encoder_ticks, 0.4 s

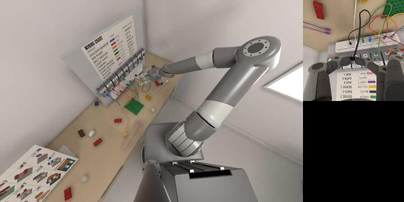R joints 53 52 64 127 -135 12 -12, 618 143 246, 51 49 -70, -61 78 10, 9, tips 0 -20 158, 30 112 167, 0 13 161, -30 115 166. Torso joints 853. Base. Head -4 62. Camera 4 152 923, 47 -3 -88, -7 -100 0
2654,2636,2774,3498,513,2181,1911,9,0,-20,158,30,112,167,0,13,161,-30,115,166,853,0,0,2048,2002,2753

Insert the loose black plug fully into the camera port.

2411,2634,2594,3334,577,1951,1901,0,0,-11,153,30,118,163,0,-1,153,-30,119,162,853,0,0,2048,2004,2753
